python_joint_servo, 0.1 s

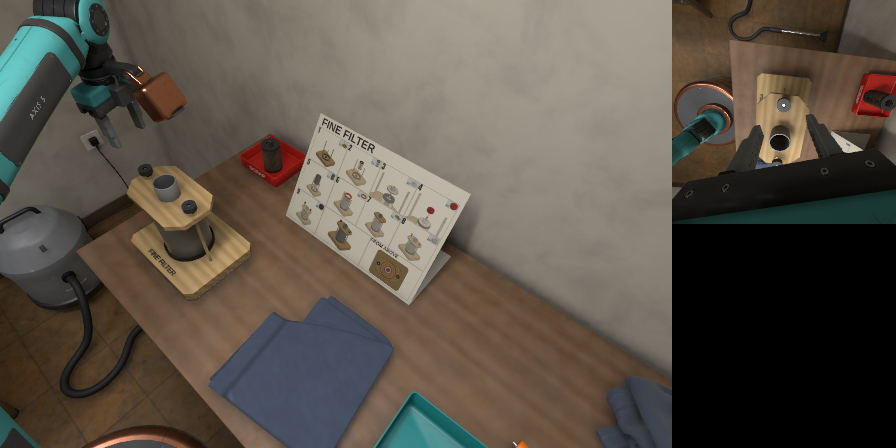R joints -26 5 73 0 101 107, 629 274 1154, 0 0 -100, 99 16 0, 60. Base. Camera 281 -432 1654, 56 33 -76, 52 -85 1
arm.servo_j([-0.449, 0.091, 1.280, 0.001, 1.766, 1.861])
arm.gripper.move(0.060)
base.move(0.000, 0.000, 0.000)

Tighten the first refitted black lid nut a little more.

arm.servo_j([-0.449, 0.095, 1.262, 0.003, 1.782, 1.860])
